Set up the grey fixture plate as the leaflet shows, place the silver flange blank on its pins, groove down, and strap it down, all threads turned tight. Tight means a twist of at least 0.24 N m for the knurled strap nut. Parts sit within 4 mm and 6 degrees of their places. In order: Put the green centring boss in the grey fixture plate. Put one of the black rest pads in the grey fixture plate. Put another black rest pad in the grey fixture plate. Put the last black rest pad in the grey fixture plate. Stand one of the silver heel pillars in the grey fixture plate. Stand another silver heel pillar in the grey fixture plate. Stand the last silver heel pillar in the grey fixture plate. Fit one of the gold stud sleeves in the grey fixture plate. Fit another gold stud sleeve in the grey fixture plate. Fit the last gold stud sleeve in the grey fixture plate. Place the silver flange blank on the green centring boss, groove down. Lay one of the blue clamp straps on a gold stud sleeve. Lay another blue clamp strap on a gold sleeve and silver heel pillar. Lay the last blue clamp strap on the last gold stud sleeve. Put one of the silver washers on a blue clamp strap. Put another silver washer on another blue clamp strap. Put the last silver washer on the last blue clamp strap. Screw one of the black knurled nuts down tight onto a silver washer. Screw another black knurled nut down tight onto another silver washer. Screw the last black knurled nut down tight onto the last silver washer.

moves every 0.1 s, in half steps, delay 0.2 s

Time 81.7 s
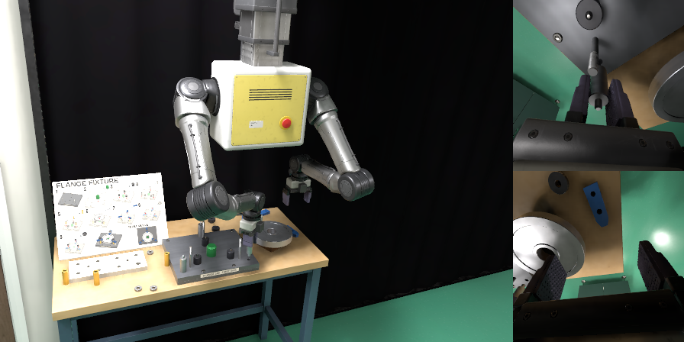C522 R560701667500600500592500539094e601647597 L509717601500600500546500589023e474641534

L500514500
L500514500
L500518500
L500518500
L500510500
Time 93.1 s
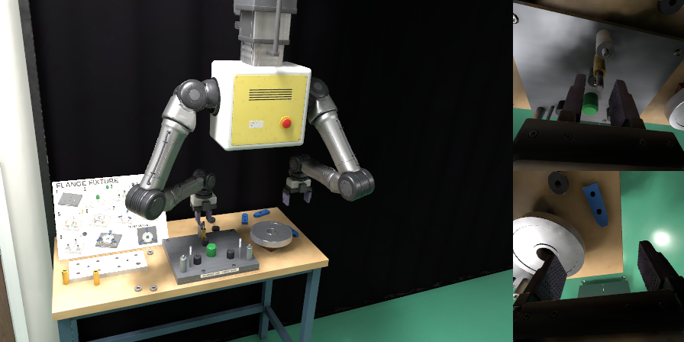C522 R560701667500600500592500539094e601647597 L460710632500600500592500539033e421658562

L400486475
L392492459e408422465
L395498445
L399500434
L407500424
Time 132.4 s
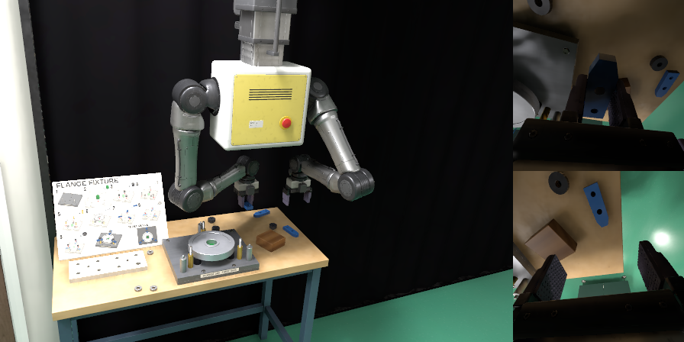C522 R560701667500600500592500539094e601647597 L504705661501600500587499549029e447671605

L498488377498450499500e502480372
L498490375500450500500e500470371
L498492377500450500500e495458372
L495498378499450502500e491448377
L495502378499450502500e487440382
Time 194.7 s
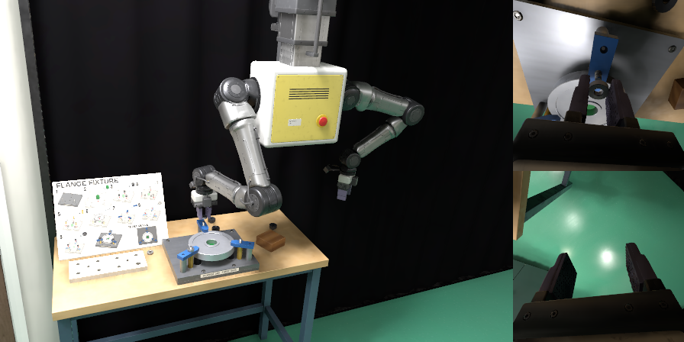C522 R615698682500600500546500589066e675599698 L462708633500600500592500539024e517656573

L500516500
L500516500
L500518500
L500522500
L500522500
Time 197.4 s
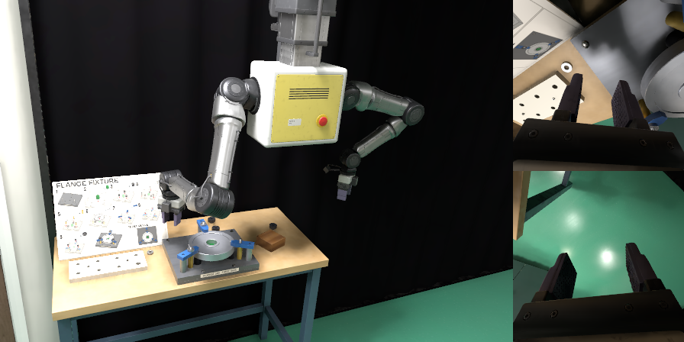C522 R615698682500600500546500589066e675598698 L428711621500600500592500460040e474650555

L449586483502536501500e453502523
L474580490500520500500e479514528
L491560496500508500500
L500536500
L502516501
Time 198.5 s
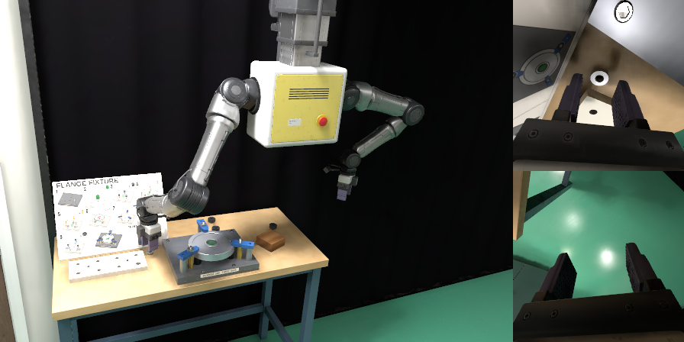C522 R615698682500600500546500589066e675599698 L410735615500600500568500427040e457649559

Le428452492
L502500501500502500500e430452499
Le431454506
Le433454513
Le435456518
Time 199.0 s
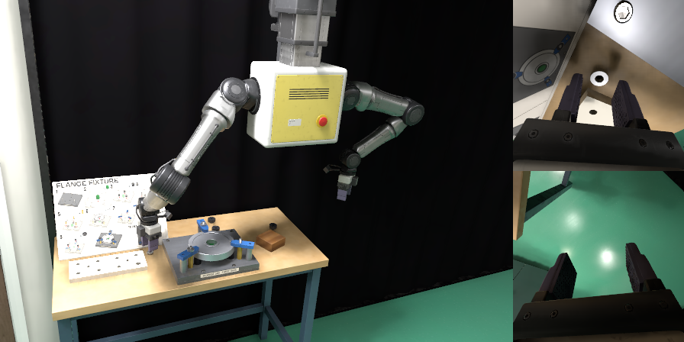C522 R615698682500600500546500589066e675599698 L411735615500600500568500426040e440638557

Le438458521
Le443462525
Le462474522
hold
hold
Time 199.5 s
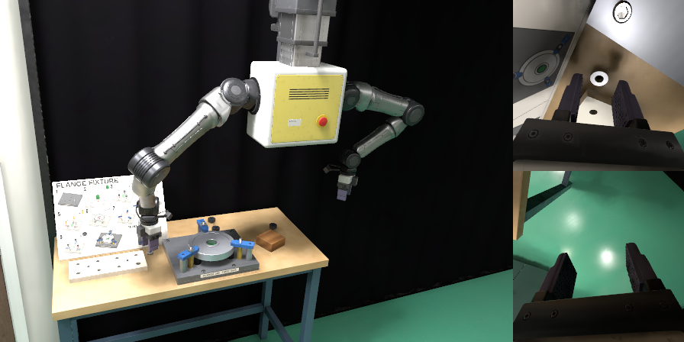C522 R615698682500600500546500589066e675599698 L411735615500600500567500426040e423627562

hold
hold
L501516498500498500500
L501532496
L503534499
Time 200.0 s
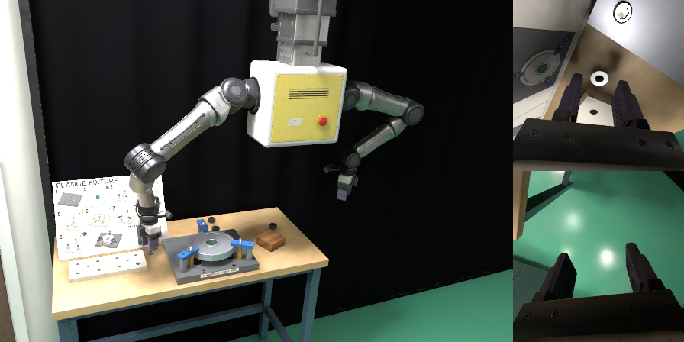C522 R615698682500600500546500589066e675599698 L410735615500600500568500426040e421626563

L499526502
L499514502
L500504500
hold
hold
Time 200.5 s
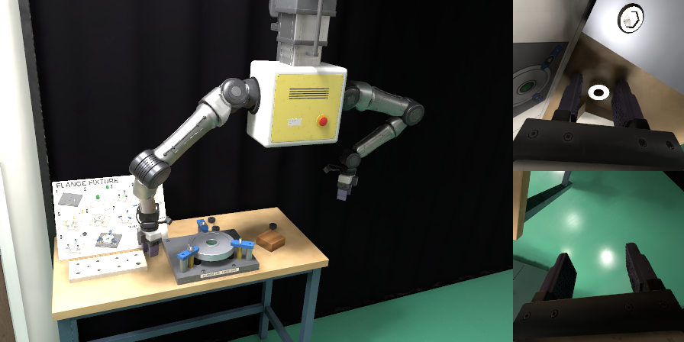C522 R615698682500600500546500589066e675599698 L411742615500600500568500427040e424631565

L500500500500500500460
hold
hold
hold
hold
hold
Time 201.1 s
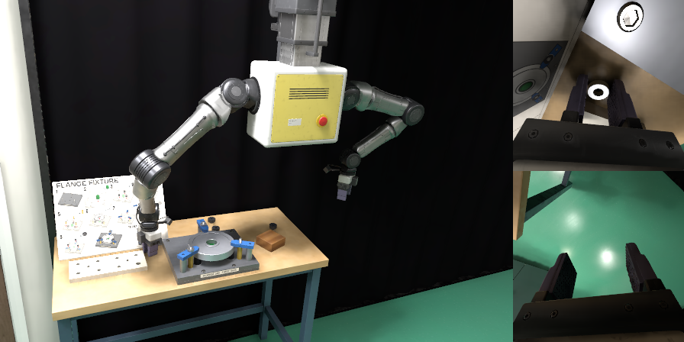C522 R615698682500600500546500589066e675598698 L411742614500600500568500427025e424631565

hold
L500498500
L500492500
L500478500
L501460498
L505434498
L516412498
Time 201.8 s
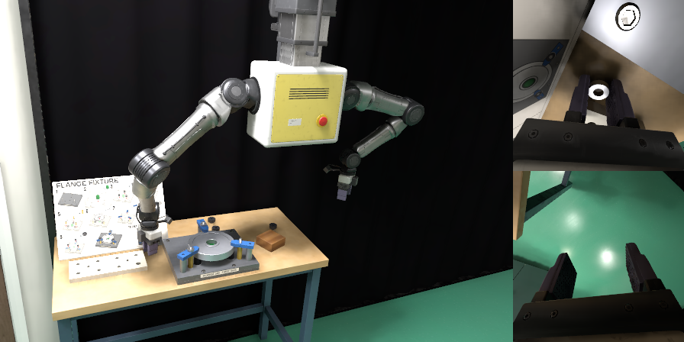C522 R615698682500600500546500589066e675598698 L411740614500600500568500427024e423629565

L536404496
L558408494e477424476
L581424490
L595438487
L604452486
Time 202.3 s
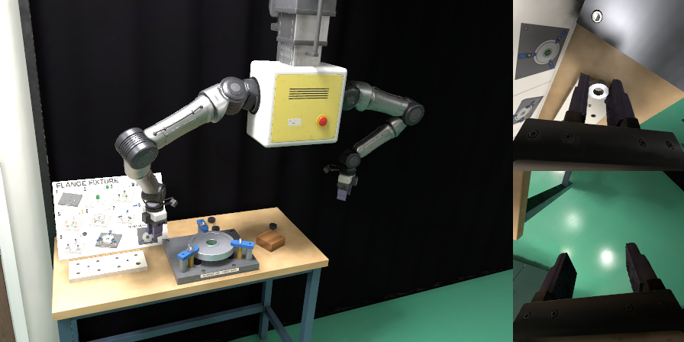C522 R615698682500600500546500589066e675599698 L418717613500600500568501427024e415610559

L610462486
L613472485
L613478485
L615484486e577544456
L615488486e587546458
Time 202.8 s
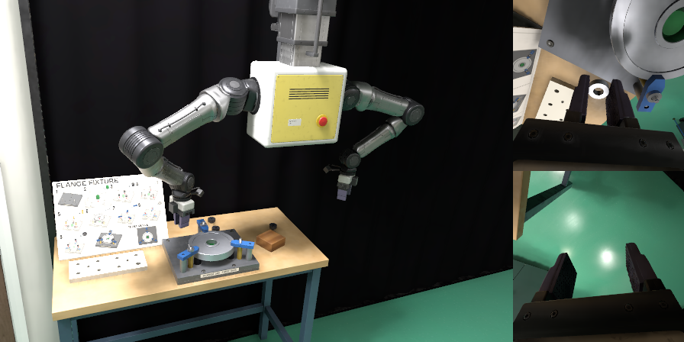C522 R615698682500600500546500589066e675599698 L446705610500600500568500427024e423608549

L615492486
L615494486
L615500486
L613504485e586536483
L599510488e551534500
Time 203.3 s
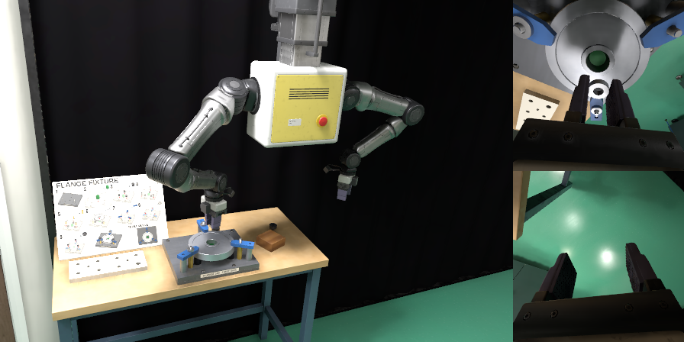C522 R615698682500600500546500589066e675599698 L476702606500600500568500427024e446620539

L581516490e525534514
L550524493e512526513
L521528495
L505518498
hold
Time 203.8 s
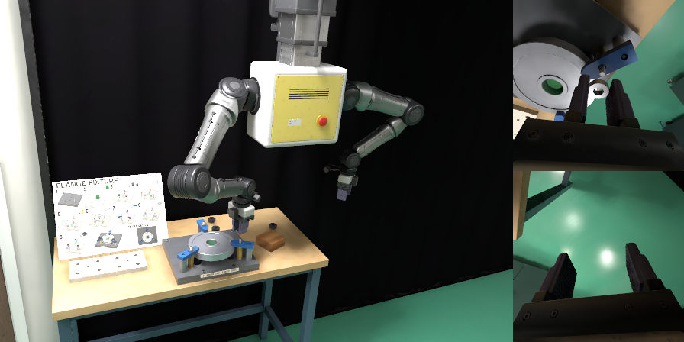C522 R615698682500600500546500589066e675599698 L500705603499600500568501427024e460629538

hold
hold
L500510500
L500518500501500498500
L500518500
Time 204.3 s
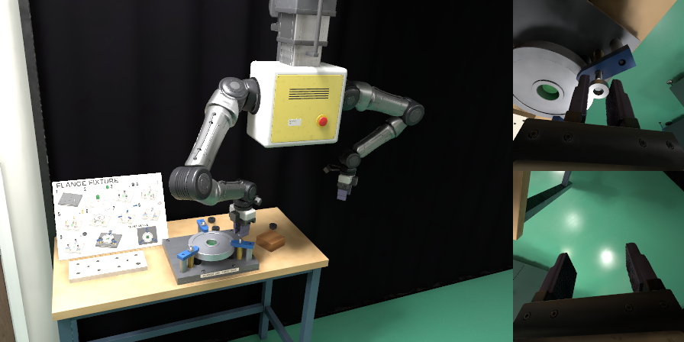C522 R615698682500600500546500589066e675599698 L501708603500600500568500427024e460630539

L498516499
L500516500
L502518501
L500522500
L499522502
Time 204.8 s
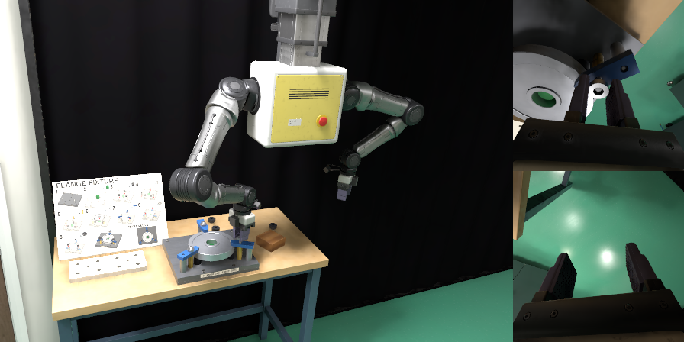C522 R615698682500600500546500589066e675599698 L501712603501600500568500427024e460631540

L499514502
hold
hold
L500504500500500500525
hold
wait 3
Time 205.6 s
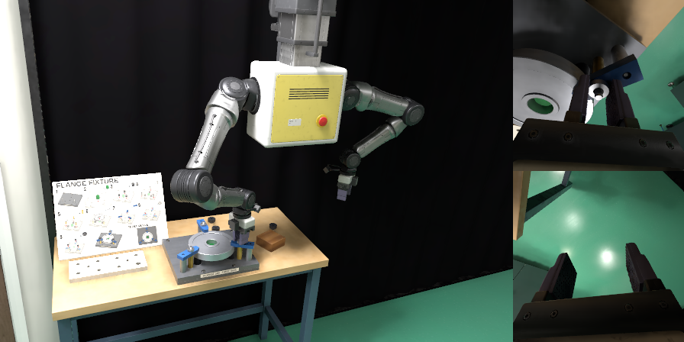C522 R615698682500600500546500589066e675599698 L500716603501600501568500427024e461633541

hold
hold
hold
L499490502
L498472506500498500500
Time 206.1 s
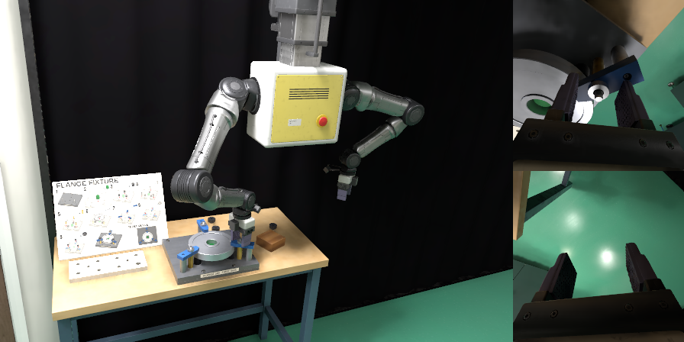C522 R615698682500600500546500589066e675599698 L501716603501600501568500427049e461633541

L490462522500488500500
L477468549500472500500
L465482581499456502500
L456494603499444502500
L451502612500438500500
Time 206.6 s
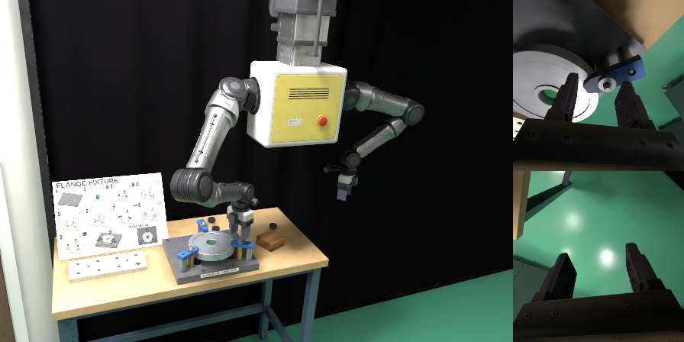C522 R615698682500600500546500589066e675599698 L498710608501600501575500434049e462633541

L448506613500436500500
L448512613500434500500
L450520614500436500500
L450530609499438502500
L451542606499440502500
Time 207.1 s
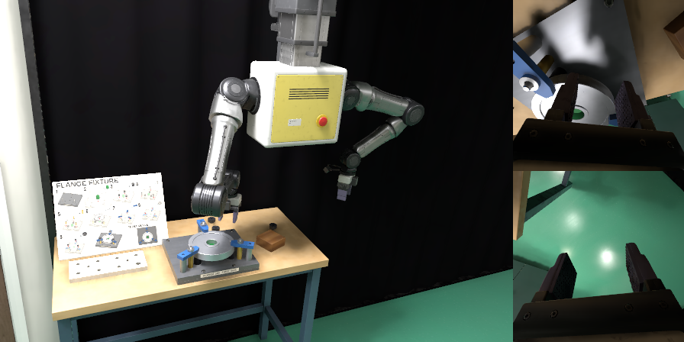C522 R615698682500600500546500589066e675599698 L485710637500600500599500485049e475652557

L459558591500450500500
L469576570500462500500
L480576542499476502500
L492562516501490503500
L497538501502498501500
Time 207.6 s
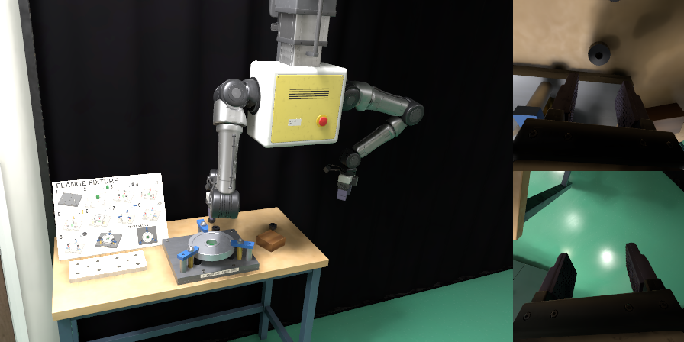C522 R615698682500600500546500589066e675599698 L473724663501600499594500534049e485666583

L499516497
hold
hold
hold
L500516500
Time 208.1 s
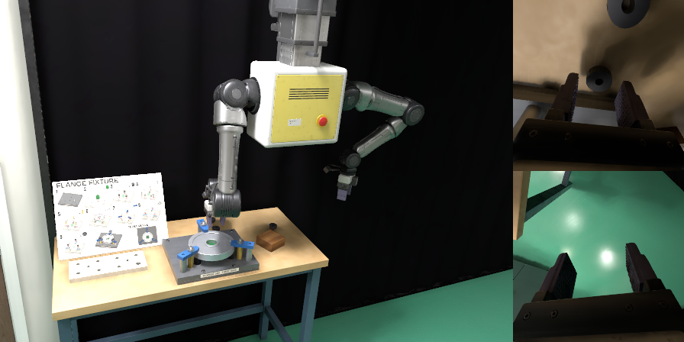C522 R615698682500600500546500589066e675599698 L472733665500600500592500539049e485668587

L499532502
L502534501
L501526498
L501514498
hold
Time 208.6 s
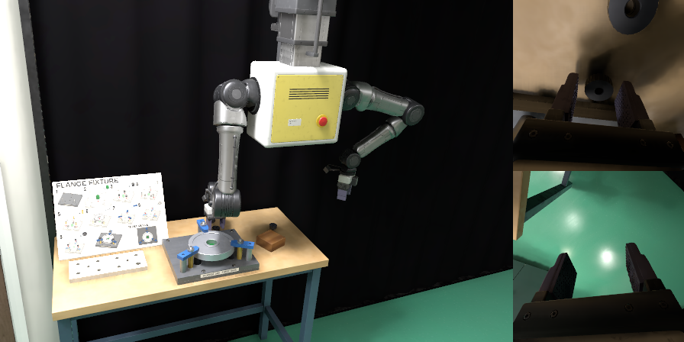C522 R615698682500600500546500589066e675599698 L472738665500600500592500539049e485668588

L499500502
hold
L500500500500500500460
L500500500500500500460
L500500500500500500460
hold
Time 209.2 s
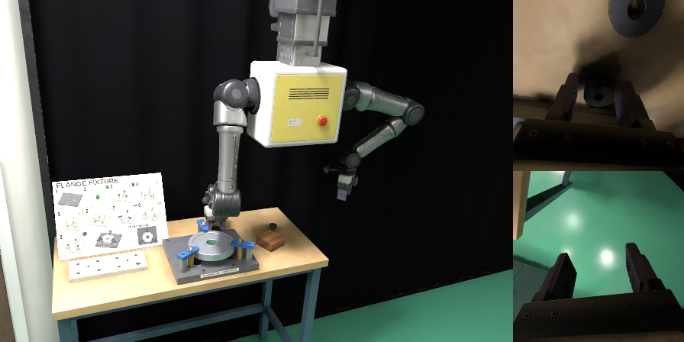C522 R615698682500600500546500589066e675599698 L472740665500600500592500539049e485668588

L500500500500500500460
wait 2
L500498500
L500494500
L500478500
L499458497
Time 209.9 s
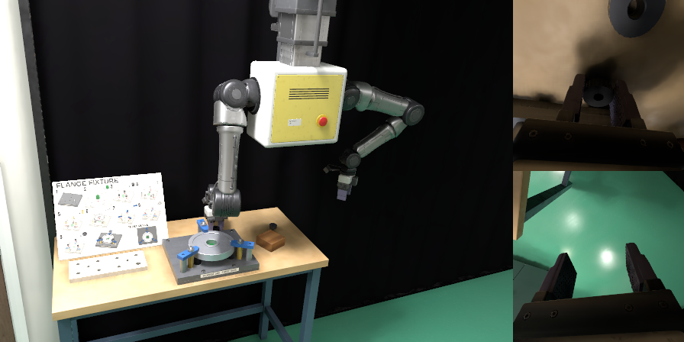C522 R615698682500600500546500589066e675599698 L472740665500600500592500539035e485668588

L498432495
L497410490
L493396480
L489394466
L481402448
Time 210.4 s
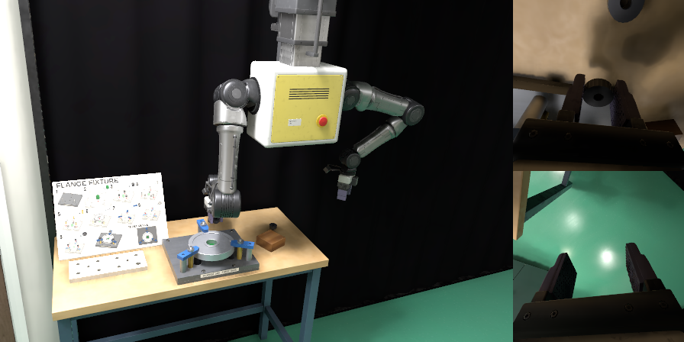C522 R615698682500600500546500589066e675599698 L472726664500600500592500539035e485667584

L477416431
L471440412
L469464402
L470488409
L475508426e502454434
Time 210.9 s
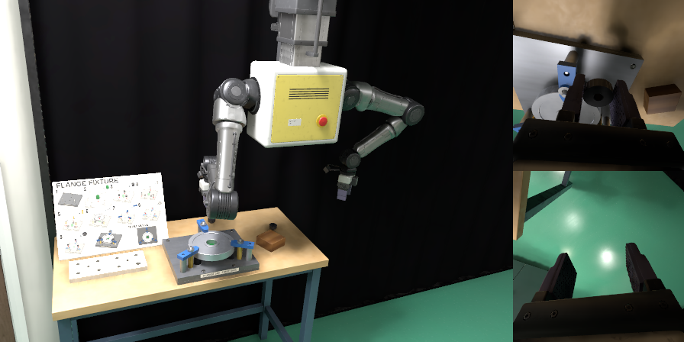C522 R615698682500600500546500589066e675598698 L467702649500600500592500539035e482660568

L485524456
L494530481
L499520497
hold
hold
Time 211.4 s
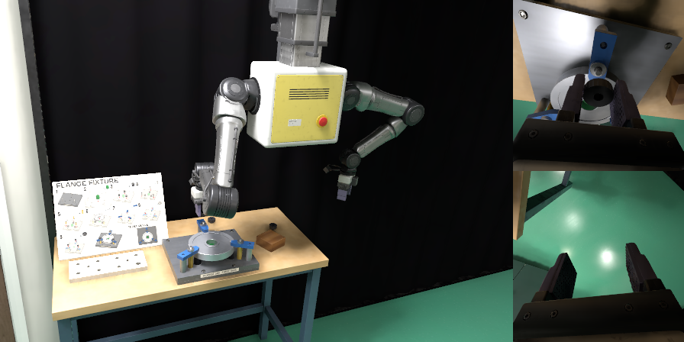C522 R615698682500600500546500589066e675599698 L462704632500600500592500539035e482651554

hold
L500510500
L500520500
L500520500
L500516500
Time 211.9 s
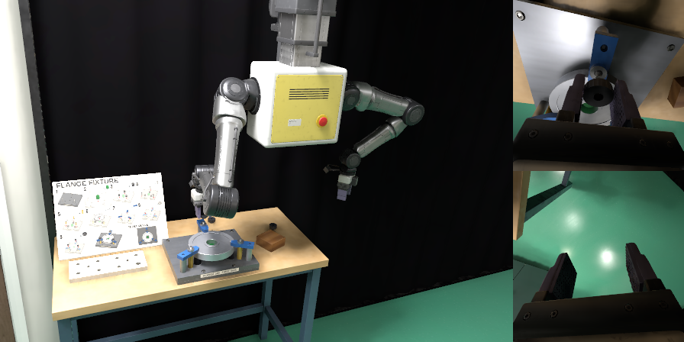C522 R615698682500600500546500589066e675599698 L462707632500600500592500539035e482651554

L500514500
L500514500
hold
hold
hold
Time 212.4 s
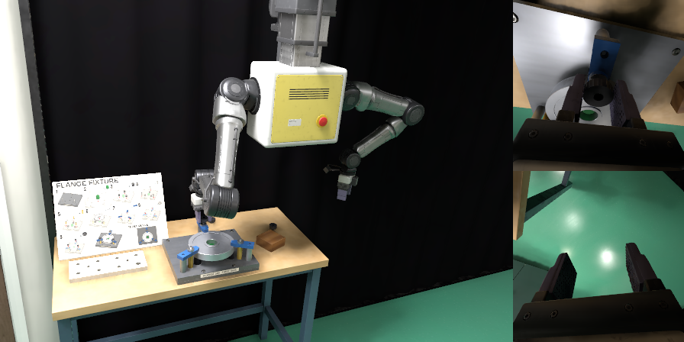C522 R615698682500600500546500589066e675599698 L462711633500600500592500539035e483651555

L500500500500548500500
L500500500500598500500
L500500500500618500500
L500500500499618502500
L500500500499620502500e377464519
L500500500500618500500
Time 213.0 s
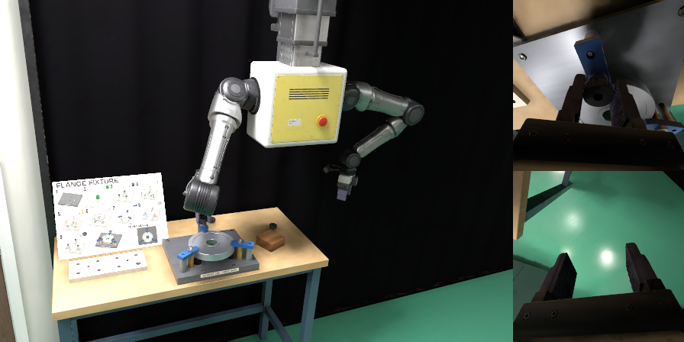C522 R615698682500600500546500589066e675599698 L462711633500600500599500483035e464647553

L498500499500620500500
L498500499499618502500e407466542
L498500499499618502500
L498500499500612500500
L498500499500570500500
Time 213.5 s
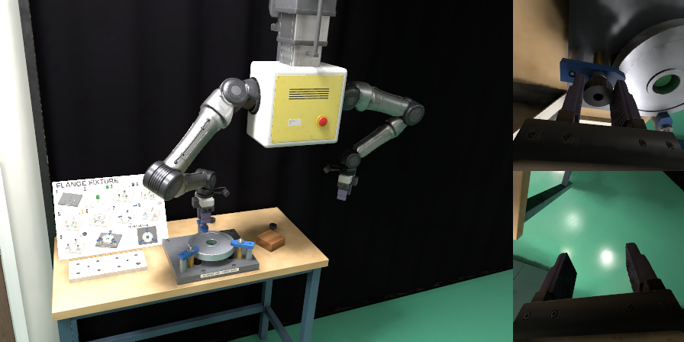C522 R615698682500600500546500589066e675599698 L462711632500600500530500405035e434637561

hold
L498500499500504500500
hold
L498500499500500500510
L498500499500500500503
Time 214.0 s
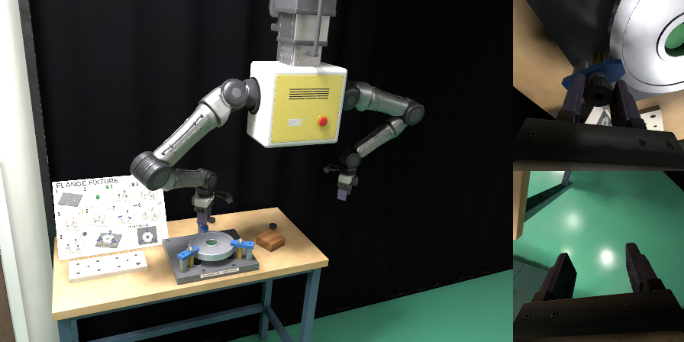C522 R615698682500600500546500589066e675599698 L462711632500600500477500403035e424633567

L497500501500492500500
L497500501500458500500e526512482
L500500500500422500500
L503500499500406500500
L504500501500410500500
L521500506499442502500e562532479
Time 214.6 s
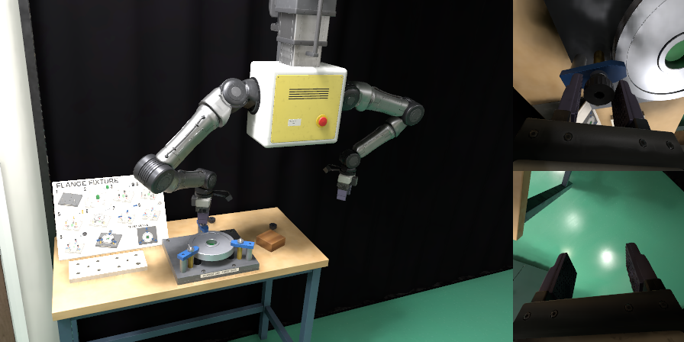C522 R615698682500600500546500589066e675599698 L462711632500600500506500400038e429635564

L540502509e551534496
L527502519500498500500
L500502517
L453500495
L424500469
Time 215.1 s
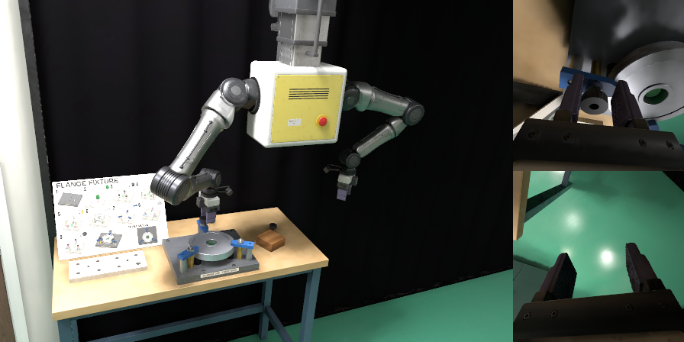C522 R615698682500600500546500589066e675599698 L467711635499600500548500412038e442642560

L441498465
L487498478
L547500507
L576502531e556558515
L557502535
